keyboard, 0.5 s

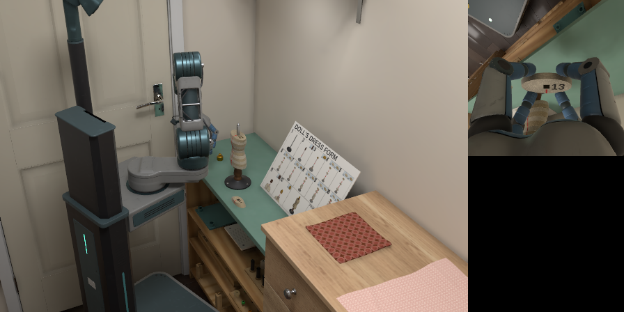R -116 1173 2073, 23 97 -4, 80 -16 57, 56, tips 0 -36 157, 36 0 157, 0 39 157, -38 0 157. Base. Camera 1300, 0 50 86, 100 0 0

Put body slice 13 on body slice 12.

> d12 r84 s5 e48 x15
